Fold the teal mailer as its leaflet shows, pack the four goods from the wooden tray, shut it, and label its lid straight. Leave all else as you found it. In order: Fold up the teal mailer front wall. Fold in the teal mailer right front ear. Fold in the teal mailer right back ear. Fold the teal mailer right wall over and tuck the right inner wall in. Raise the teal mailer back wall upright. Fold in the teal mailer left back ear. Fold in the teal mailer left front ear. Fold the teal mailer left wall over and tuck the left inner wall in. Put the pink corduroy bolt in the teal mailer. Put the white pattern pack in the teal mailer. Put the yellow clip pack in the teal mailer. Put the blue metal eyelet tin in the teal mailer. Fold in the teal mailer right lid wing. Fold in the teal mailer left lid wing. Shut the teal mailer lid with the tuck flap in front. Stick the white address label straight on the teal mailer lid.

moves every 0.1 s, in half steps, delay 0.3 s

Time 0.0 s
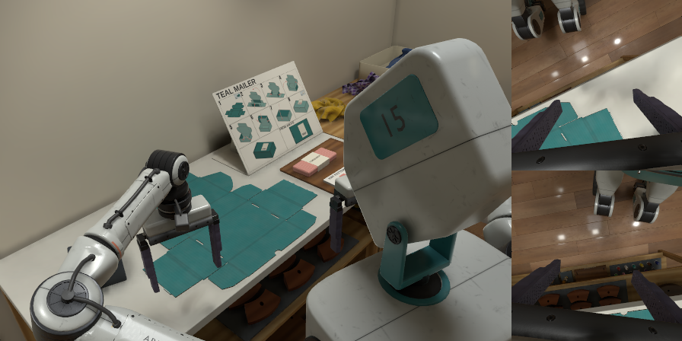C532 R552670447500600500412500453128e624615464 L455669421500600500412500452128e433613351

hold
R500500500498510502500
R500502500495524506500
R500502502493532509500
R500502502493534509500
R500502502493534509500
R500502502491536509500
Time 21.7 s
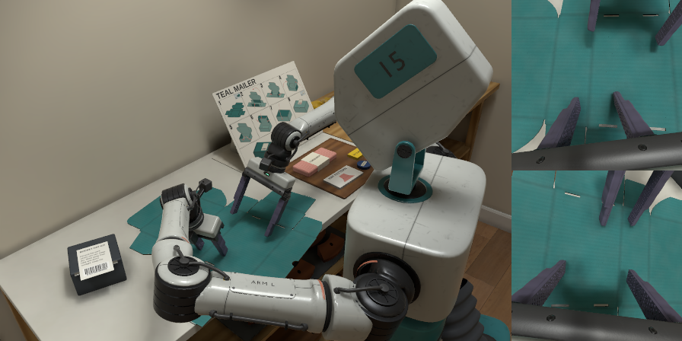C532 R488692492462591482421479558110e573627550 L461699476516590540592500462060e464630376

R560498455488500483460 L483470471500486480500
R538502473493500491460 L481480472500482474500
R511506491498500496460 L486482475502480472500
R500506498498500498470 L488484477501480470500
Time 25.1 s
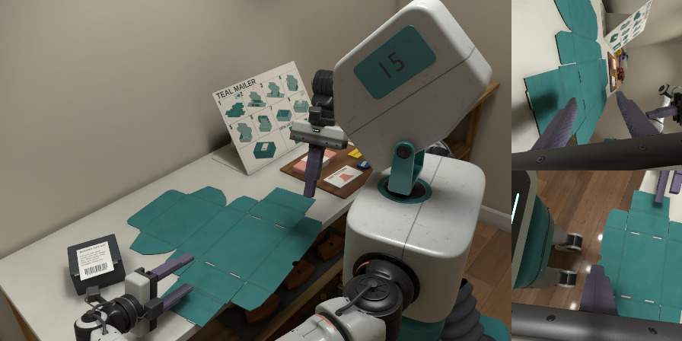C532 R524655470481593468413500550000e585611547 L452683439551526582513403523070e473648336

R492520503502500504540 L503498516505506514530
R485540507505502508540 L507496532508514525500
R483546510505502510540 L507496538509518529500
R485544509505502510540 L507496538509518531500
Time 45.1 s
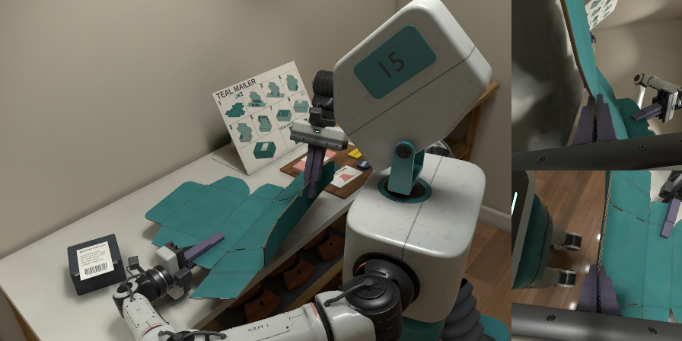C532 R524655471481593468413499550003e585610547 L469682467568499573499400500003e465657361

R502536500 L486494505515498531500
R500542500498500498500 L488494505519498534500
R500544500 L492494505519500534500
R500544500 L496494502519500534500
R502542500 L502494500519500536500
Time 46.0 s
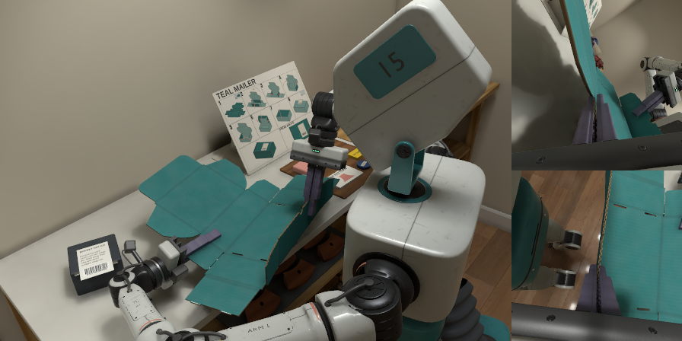C532 R524670470481593468413500550003e585616550 L467679468567509574534408480003e465655359

R473528516 L483512512519500532500e499498506
R468528519 L479512514519500532500
R466528519 L477510514519500534500
R466528519 L477512514517500535500
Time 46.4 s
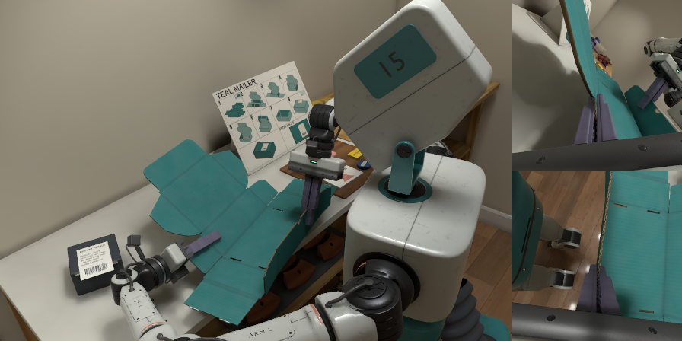C532 R522677472482593468413500550003e584619550 L466681468563514576555423468003e466656357

R466528519 L477514514517500535500
R466528519 L477516514519500534500
R466528519 L479516514519500532500
R466526519e488508499 L479516514519500532500
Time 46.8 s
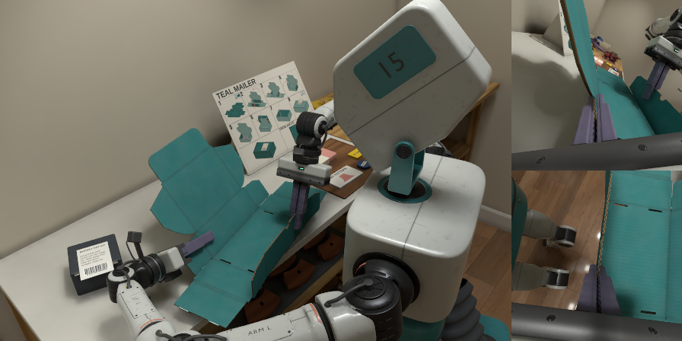C532 R515684476482593467413501550003e580623551 L461683471560518578572444459003e465656360

R466520519 L479516514519500532500
R468512519 L481516512519498532500
R477508512 L492516505519498532500
R490504505500500502540 L504514498517500531500
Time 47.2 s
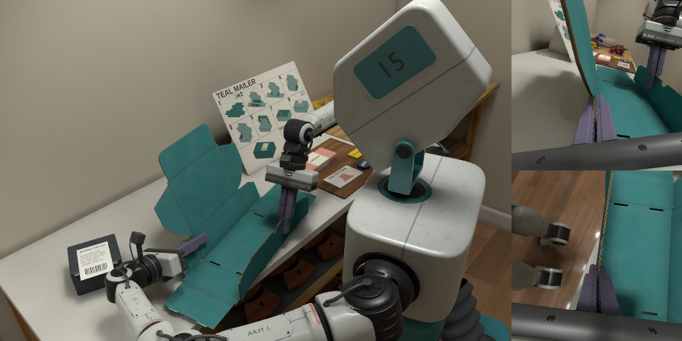C532 R508690480482593467413501550003e577626551 L456687474555521581582469452003e465659362

R496502500500500502540 L506508497510500519500
R498502500500500502540 L502508500
R498502500500500502540 L500508500500500502500
R500500500500500500540
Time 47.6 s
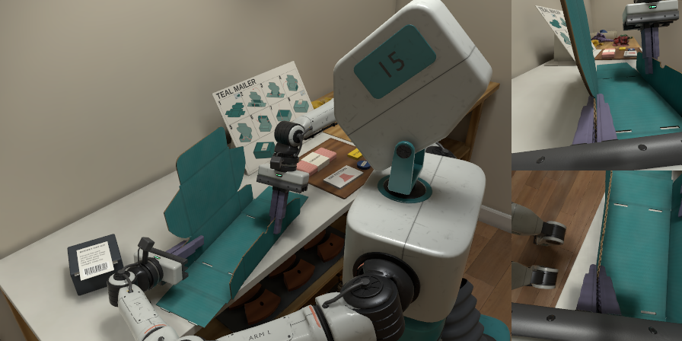C532 R503692483482593467413501550003e575627550 L454689475549522584587497450003e466661360

R500500500500500500527
hold
hold
hold
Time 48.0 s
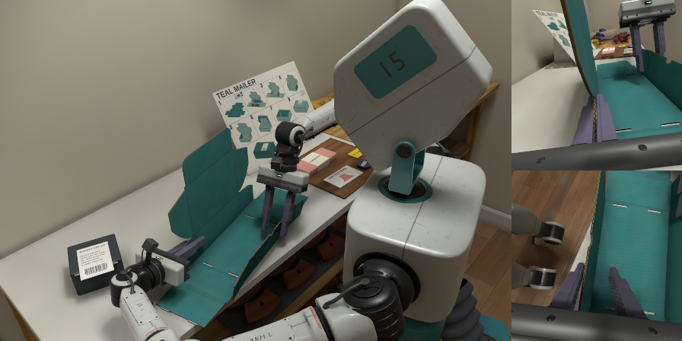C532 R503693483481593467413500550055e575628551 L454689475548523585587500450003e466662359

hold
R520472520487500507500
R538444543473500514500
R553436550467500517500 L498508500500500500500
R560446541469500517500
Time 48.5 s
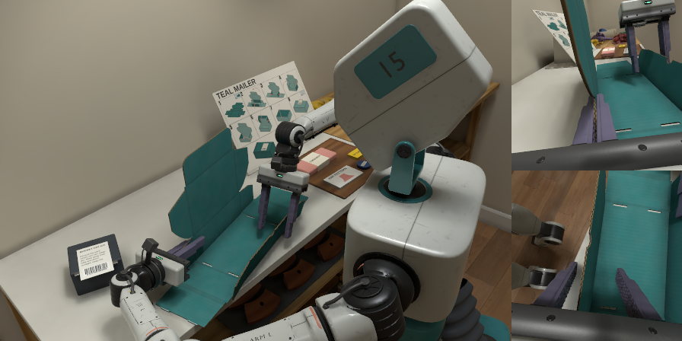C532 R503693483481593467413500550070e575628551 L454689475548523585587500450003e466662359

R573464528471500517500
R584484515471498515500
R585500505471498515500
R579514503471498515500
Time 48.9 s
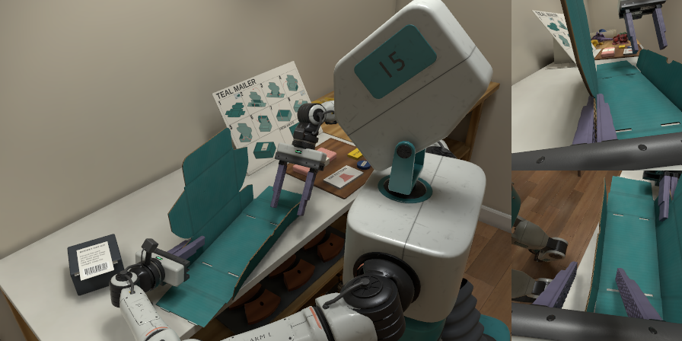C532 R514680492470580449413499550070e602635556 L454689475549522584587500450003e466662360

R559530511471498515500
R534548521469500515500
R507564530471500515500
R487570533477498512500
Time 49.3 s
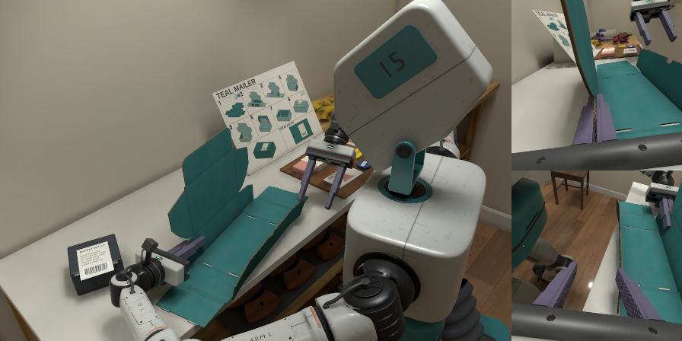C532 R532679494461563433413499550070e632644550 L454689475549522584587500450003e466662360

R467548531489498507500
R452518526498500502500
R446502523
R444500523
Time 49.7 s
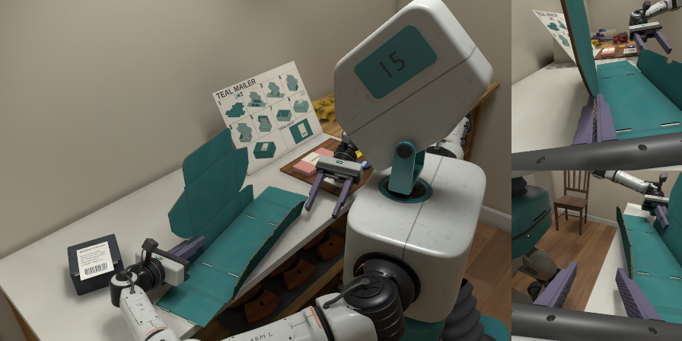C532 R535692500455542421413500550070e638646547 L454689475549522584587500450003e466662360

R435500512498500502500e440500521 L500508500
R427500494494502505500e433500520
R433500470492502505500e437506514
R443500447490502505500e447506511
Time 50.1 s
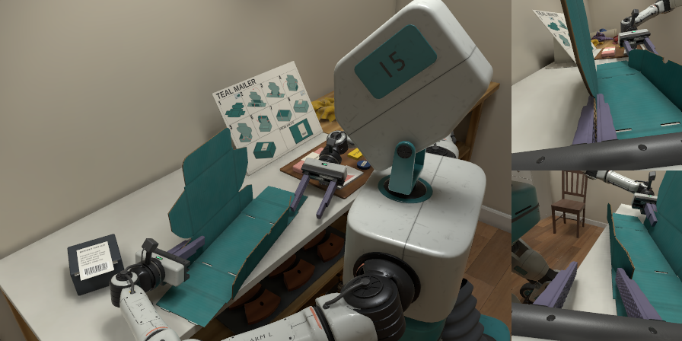C532 R524694506455540420413500549070e626647552 L454689475548523585587500451003e466662359

R455500426490502505500e454508506 Le498498504
R467500417494500503500
R483500445498500502500
R494500482
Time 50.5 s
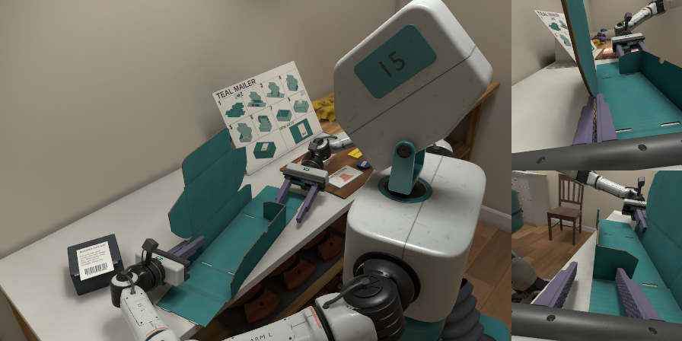C532 R509694500453534418413500549070e612648556 L454689475548522585587501451003e466662359

R500500498
R500500500500500500460
R500500500500500500460
R500500500500500500460
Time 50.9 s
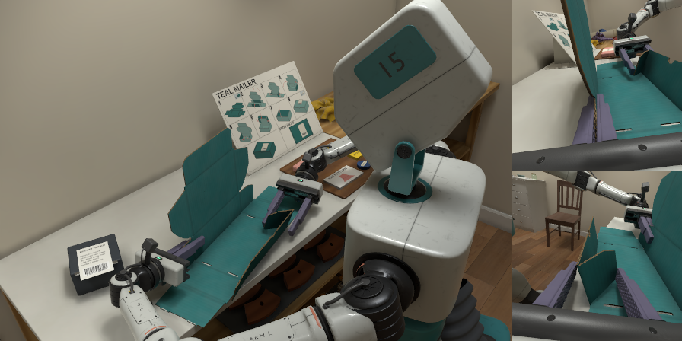C532 R505694488453531417413500550070e607649556 L454689475549522584587501450003e466661360

R500502500500500500460
R500502502500500500475
hold
hold
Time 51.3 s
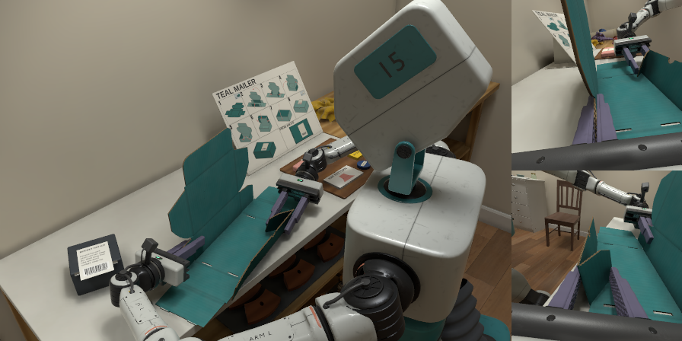C532 R505694488453531418413499550036e607649556 L454689475549523584587501450003e466661360

R498500500500500498497
hold
hold
R504500504500498500540
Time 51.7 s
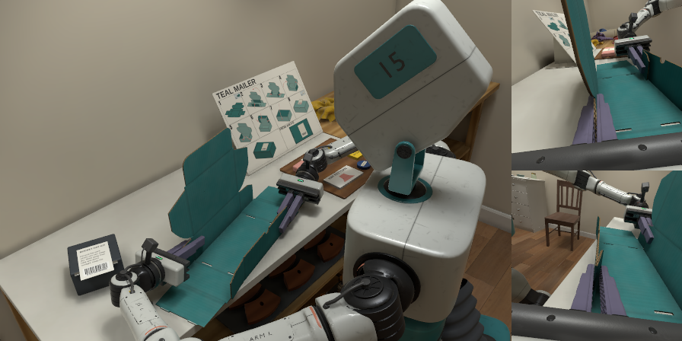C532 R505694488452531418413499550011e607649556 L454689475548523585587501450003e466661360

R523502536500498500540
R544502572504498498540
R560500589509498493540 L493508493
R553492584511498491537
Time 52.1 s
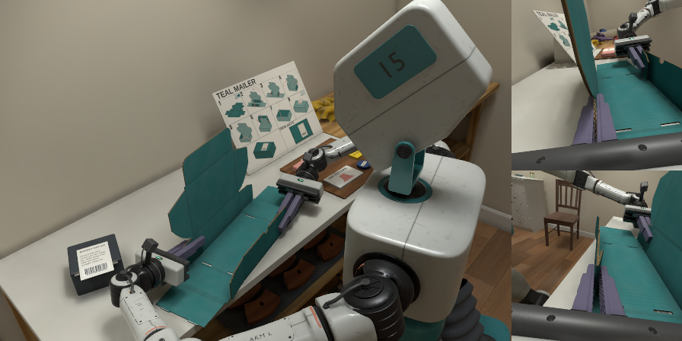C532 R505694488452531418414500550010e607649556 L454689475548522585587501450003e466661359

R511492577509500493500
R460494576
R436496572e425494515
R434496572
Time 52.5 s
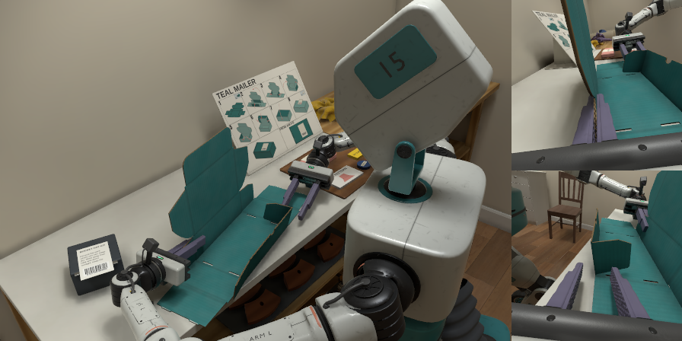C532 R516693505454538420413500550056e619647555 L455689476549522585587500450003e466661360

R436494574502500500500
R436498572502502500500
R430502568502512500500
R425506565502522500500
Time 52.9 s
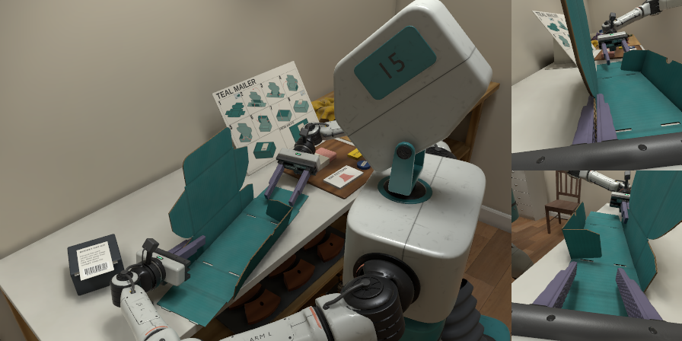C532 R505692522455540420413500549071e606646557 L455689476549522585587500450003e466661360

R421510559500528500500
R420510547500532500500e467500495
R432510508500526500500e486496497
R449506468502516500500
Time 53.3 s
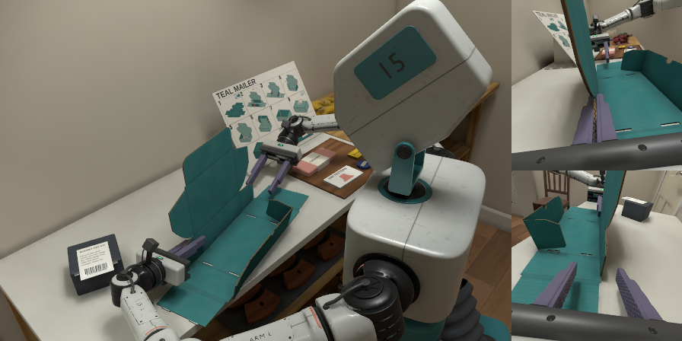C532 R490692537449541424417500556071e591648556 L455689476549522585587500450003e466661360

R482506459502500500500
R513502469500488500500
R526502474500482500500
R527500468500480500500
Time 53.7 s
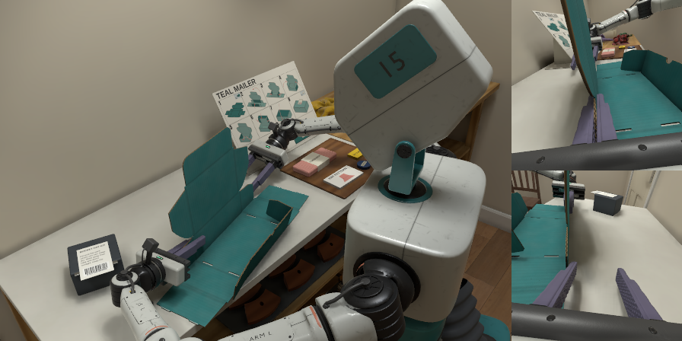C532 R476694539437541434428500569071e585648555 L455689476549522585587500450003e466661360

R528500449496476502500
R524500432494474505500
R505500423490482505500
R483500421488492505500
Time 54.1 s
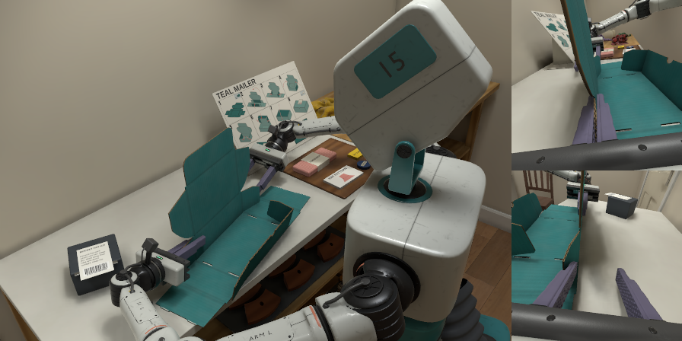C532 R480694532445541427420500560070e585649555 L455689475550522584586500449003e466661360

R459502421490498505500e467510491
R443500427
R460500457498502502500
R487500489
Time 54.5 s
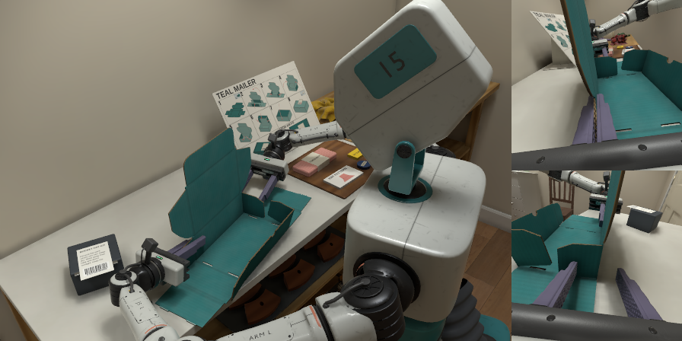C532 R481694516454534418413500549071e583652554 L455689475550522584586500449003e466661360

hold
R498500502500500500460
R498502500500500500460
R500502500500500500460
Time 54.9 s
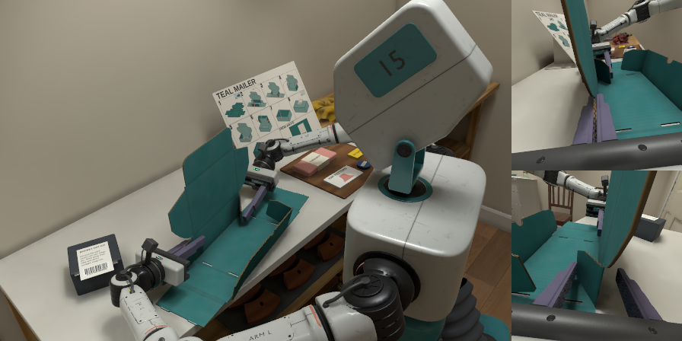C532 R473694506453531417413500549071e577653553 L454689475549522584587500450003e466661360

hold
hold
R498500502500500498460
R498500502500500500480
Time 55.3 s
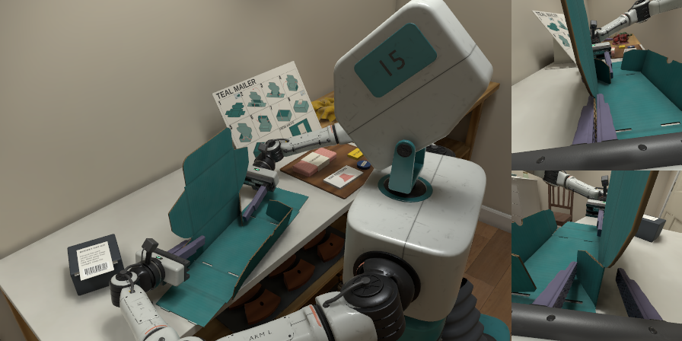C532 R473694506453531417413500549071e577653553 L454689475549522584587500450003e466661360

R498500500500500500500
hold
hold
R505502506500500500540
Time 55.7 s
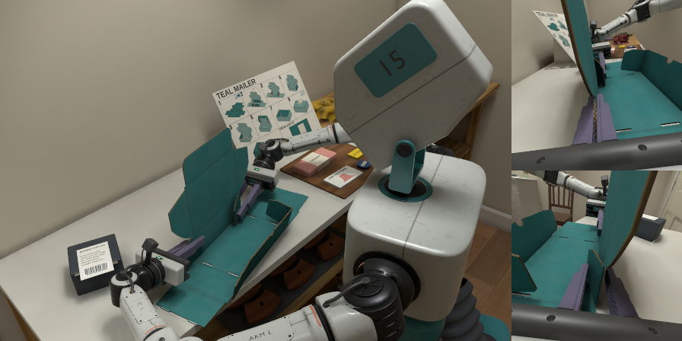C532 R473694506453531417413500549031e577653553 L454689475549522585587500450003e466661360

R521502538502500500540
R539502575506500497540
R542496595509504493540
R534492591511506493540
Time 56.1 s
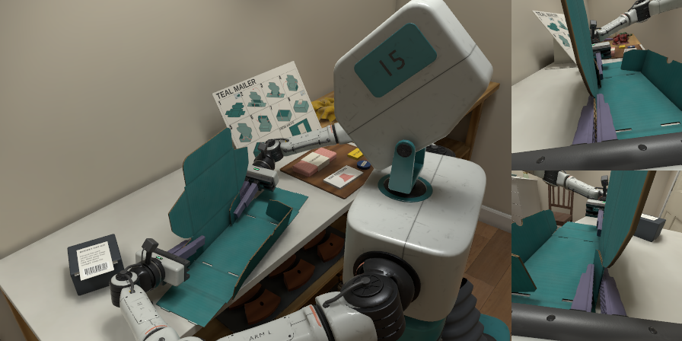C532 R473694506453531417413500549011e577653553 L454689475549522585587501450003e466661360

R519496555508504495536
R506500518
hold
hold
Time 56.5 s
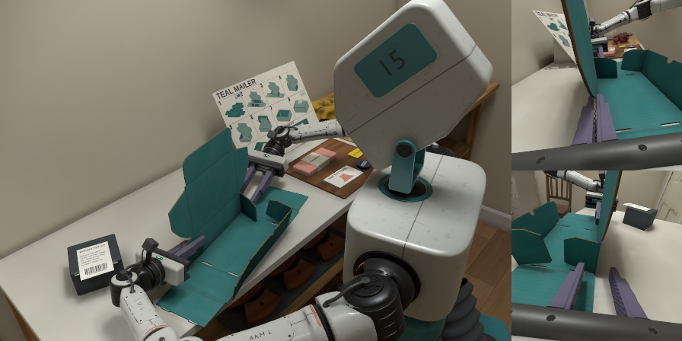C532 R482693525452538421414500552051e583650555 L454689476549522585587500450003e466661360

hold
hold
hold
R534498525504500498540e523484508
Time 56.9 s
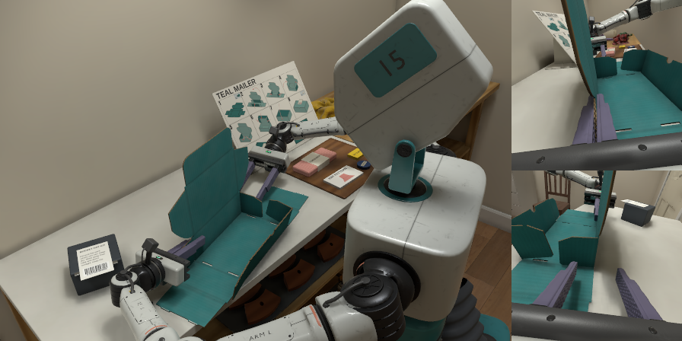C532 R483693527452539421415500552070e584650555 L454689476549522585587500450003e466661360

R571496552508498495540
R586492565510498495529
R584496563509498493500
R584496561509498493500
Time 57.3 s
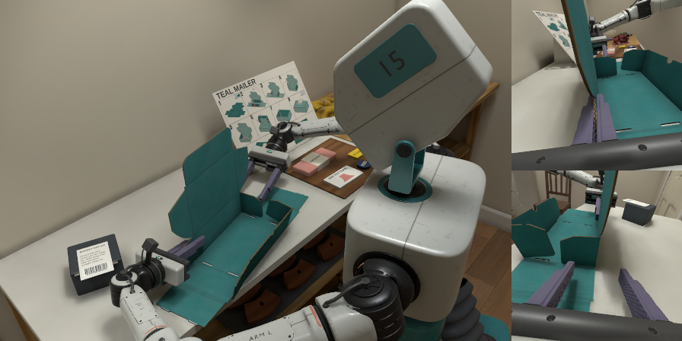C532 R486693529452540422415500552091e586648555 L454689476549522585587500450003e466661360

R585496557509498493500
R590504538509498493500
R592512514510498495500e576490493 L498506498
R589522482508498495500 L498498496504500498500
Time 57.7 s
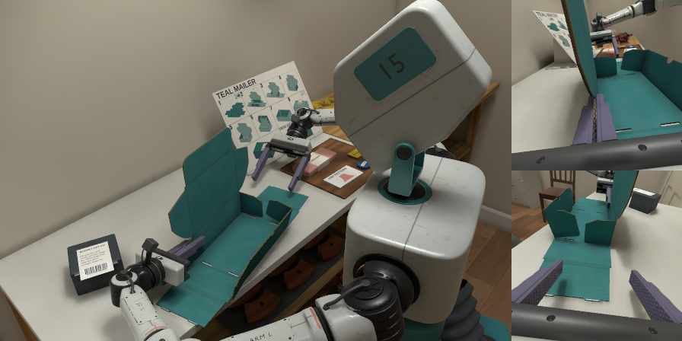C532 R505692543455548425414500551120e599645557 L454689476549522585587500450003e466661360

R579528461507498493500 L495490494510500495500
R548518470 L495480492511500493500
R513504487 L495478494511500493500
R493502485 L498488496
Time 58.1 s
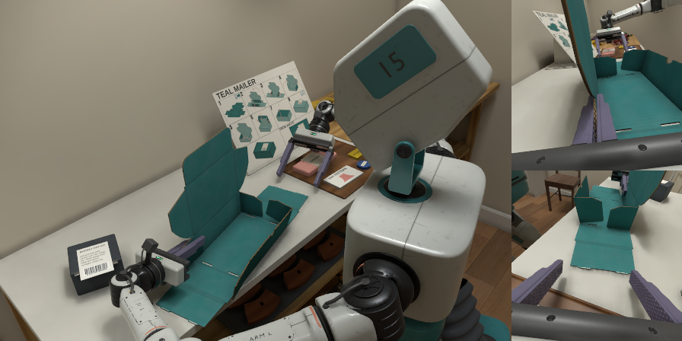C532 R525694546457555428414499551120e616644555 L454689475549521585587500450003e466661360

R481502470
R477502464 L500498500502500500500
R479498464502500500500
R481476466506504501500 L500506502500500502500
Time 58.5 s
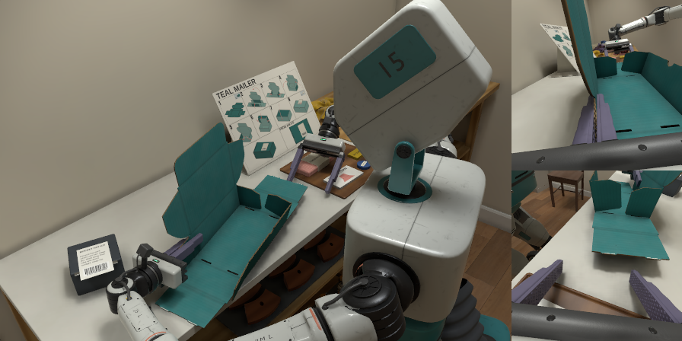C532 R530697541459557429413500550120e623645554 L453686474549514586587500450003e467663359

R481454466512510503500 L502510504496500502500
R480450458518512504500 L504514504494500505500
R478458452522514504500 L503516506493500507500
R475468448524516502500 L503518506492498505500
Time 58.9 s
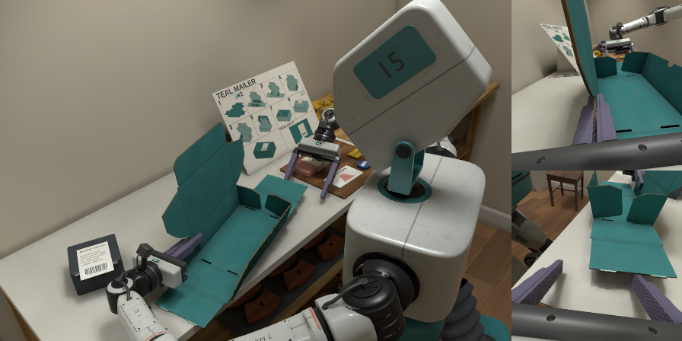C532 R525695533458559431414499551120e623644553 L453686474549514586587500450003e467663359

R473474446524516502500 L500514504494498505500
R471480444524516502500 L500510502
R471486444524518500500
R471494444524518498500e459470512 L500510500498500502500
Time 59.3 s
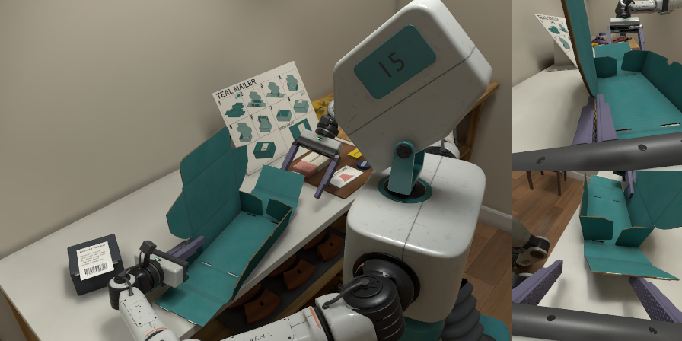C532 R521686523450568447420488559120e629643551 L454689475549520585587500450003e466662360

R468496451524518500500e441462513
R461496471516512499500
R457498492508506497500
R456496500504502498500
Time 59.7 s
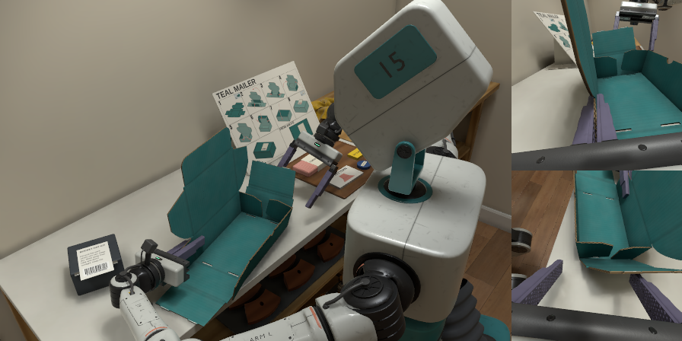C532 R514682510444577468429476566120e623639553 L454689475549521585587500450003e466662360

R459494494506502495500
R466492483509502493500
R471490472513502491500
R475496468515502487500
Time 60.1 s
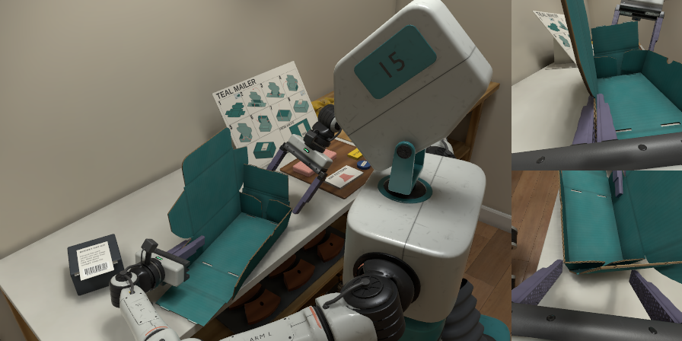C532 R505681507444580479433470568121e610633555 L454689475549522585587500450003e466661360

R477504468517500482500
R479512470516496477500 L500508500
R482516473518494474500
R484522479516492471500
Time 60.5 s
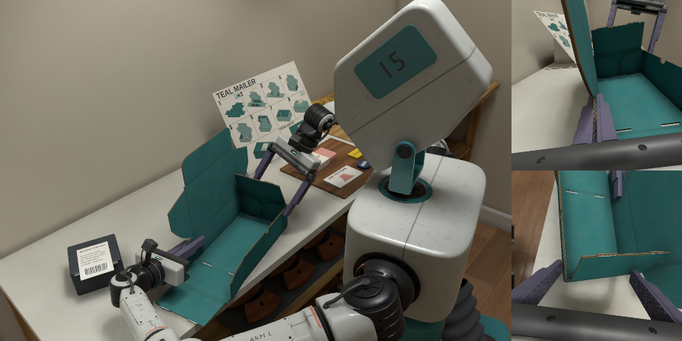C532 R499680502450586488432469566121e593625554 L454689475549522585587500450003e466662360

R487526485509490467500
R491530491505488465500
R496532496501488466500
R500536502503488466500
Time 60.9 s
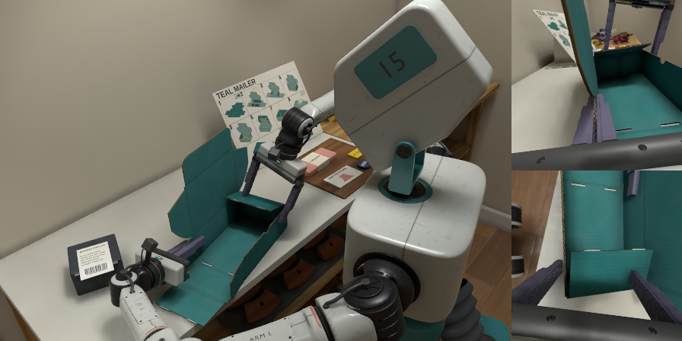C532 R495682496468595499425475561120e573617546 L454690475548523585587500450003e466661360

R505542508507488467500e445508465
R509550509510492475500
R511550511509498483500
R509540511505500492500
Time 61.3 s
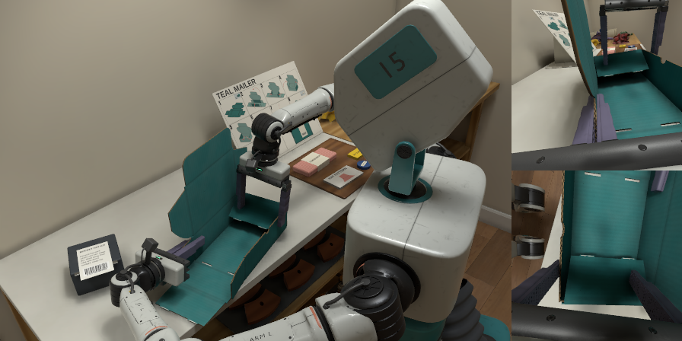C532 R494688495492600501416493553120e559617539 L454690475548523585587500450003e466661360

R505526514
R508512519
R515504529
R519498534
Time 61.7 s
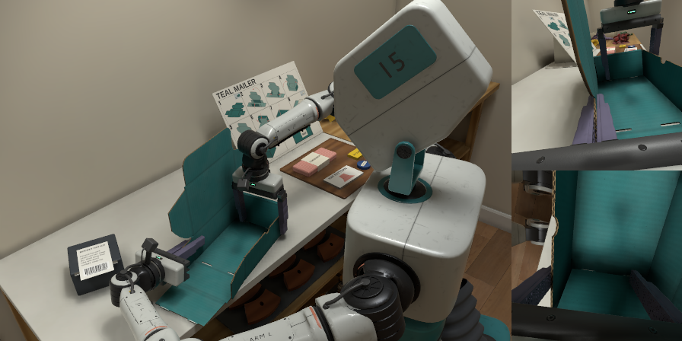C532 R495697497506600507413502550120e552620535 L454690475548523585587500450003e466661360

R524496540
R526496544
R524496544
R517500535
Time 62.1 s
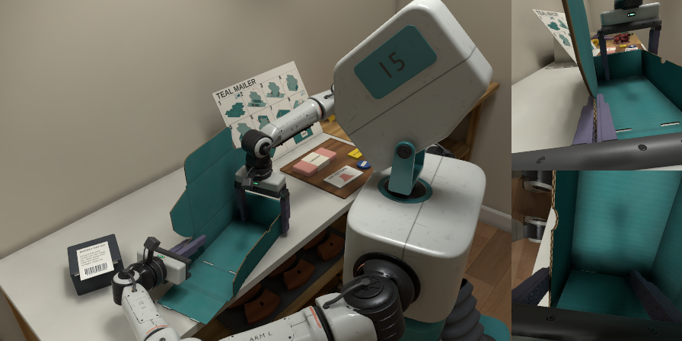C532 R497698499504600506412501548120e556621538 L455690477548523585587500451003e466661360

hold
hold
R493510491
R481508468
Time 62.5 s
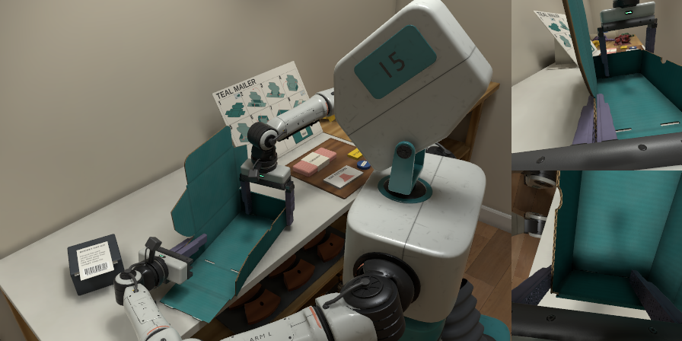C532 R500696505503600505411501546120e561621541 L455689477548521585587500451003e466662360

R481468468502508498500
R490426483500504502500e500460482
R497408490
R500414496500500502460
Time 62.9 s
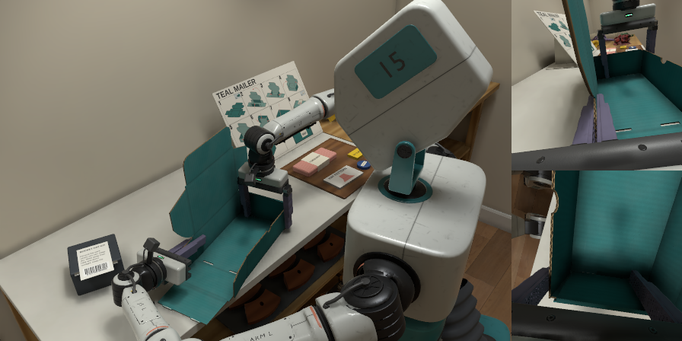C532 R498697501505600506413502549121e556621538 L454689476548522585587500451003e466662360

R499450512500500502460
R499488532500502500460
R499506540
R499510536500500500460
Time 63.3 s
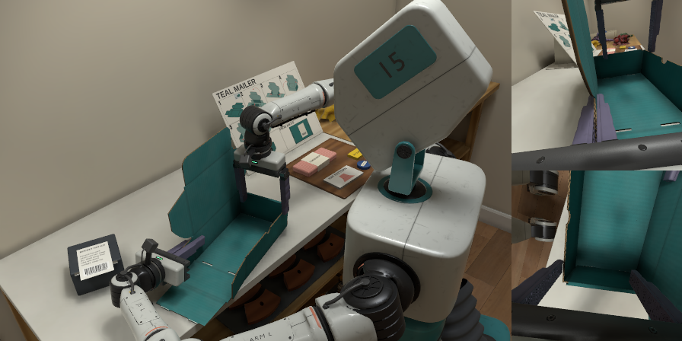C532 R497679499504600506413500550120e557612535 L454689476548522585587500450003e466662360

R498516522
R499524508
R500522500
R500520500
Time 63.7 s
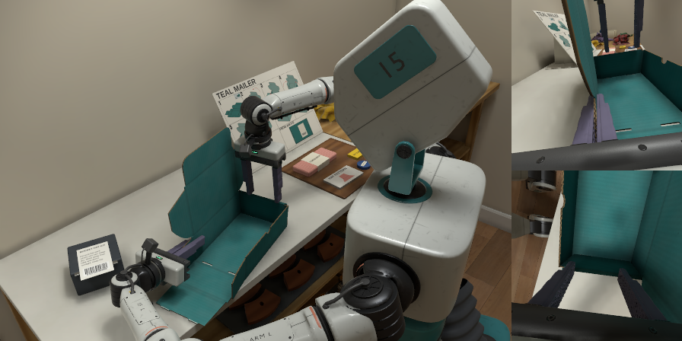C532 R497678506503600506414500550070e560613538 L454689476548522585587500450003e466661360

R500524500
R500530500
R500530500
R502526500
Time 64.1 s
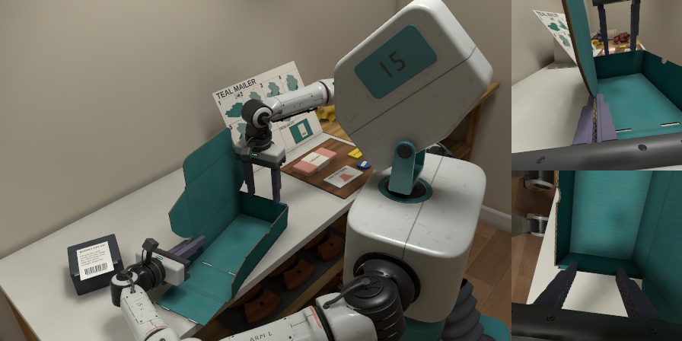C532 R497681507503600506414500550070e561615539 L454689476548522585587500450003e466661360

R514500495
R525478488
R519474488
R506486495
